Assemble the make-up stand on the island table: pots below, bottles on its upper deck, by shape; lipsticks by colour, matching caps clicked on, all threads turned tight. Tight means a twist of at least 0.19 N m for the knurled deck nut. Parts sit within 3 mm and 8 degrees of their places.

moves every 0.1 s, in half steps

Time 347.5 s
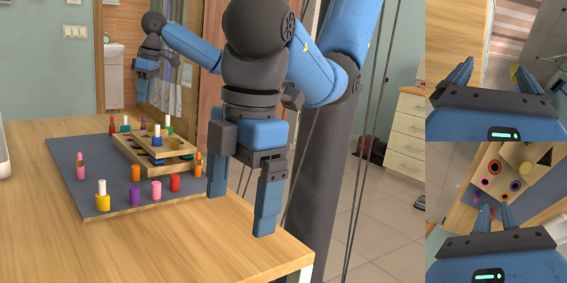C518 R449560525485599501485499401027e531530536 L516555351500600500554500416094e560520410

R436542565502488500500
R440554561502488500500
R445560556502488502500
R454552545502492502500
R466540530502494500500
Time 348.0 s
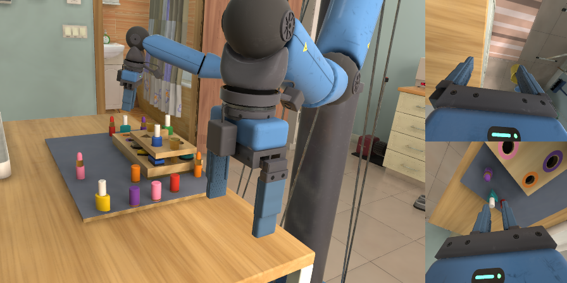C518 R434573542485599500496500400027e522530535 L516555351500600500554500416094e560520410

R482524514
hold
R499502496
hold
R499504496500500500500
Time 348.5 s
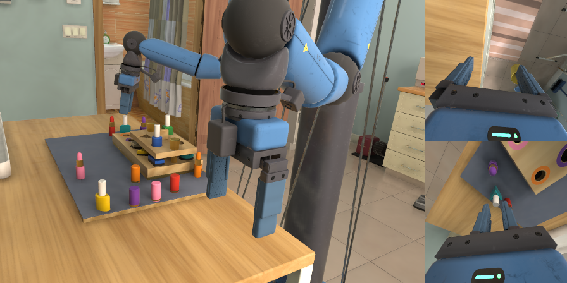C518 R432576544485599501497500400027e520530535 L516555351500600500554500416094e560520410

R499520496
R497536496
R497538496
R499532496
R500524496
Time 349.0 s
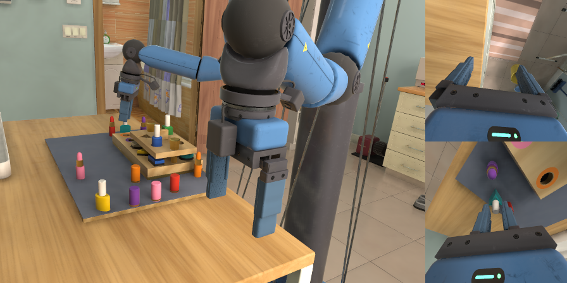C518 R431583544485599501497500400027e520530535 L516555351500600500554500416094e560520410

R500516496
hold
hold
R499502496500500500485
hold
hold
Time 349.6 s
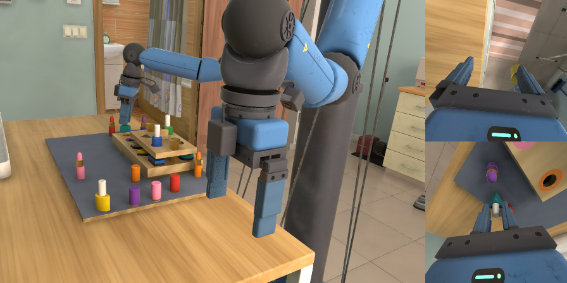C518 R432585544485599500497500400020e521530535 L516555351500600500554500416094e560520410

hold
hold
hold
R506482487500500498500
R511460475500502498500
R522444454500506500500
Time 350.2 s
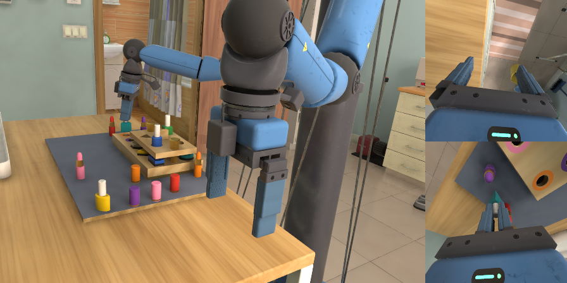C518 R433580542485599500496500400014e521530535 L516555351500600500554500416094e560520410

R532436435500510500500
R536434424500510498500
R536434422500510498500
R536440420500512498500
R539448416500512498500
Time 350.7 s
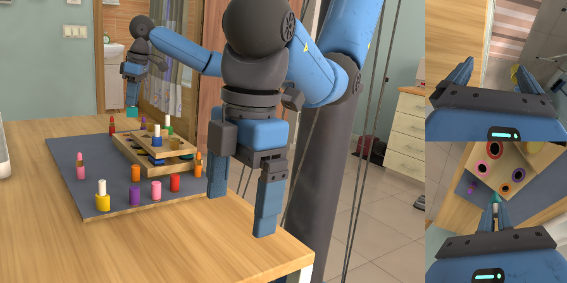C518 R443562523485599502486500401014e525530535 L516555351500600500554500416094e560520410

R541466410500514500500
R544486405498514500500
R547498401498514500500
R546504403498514502500
R538520418498512500500
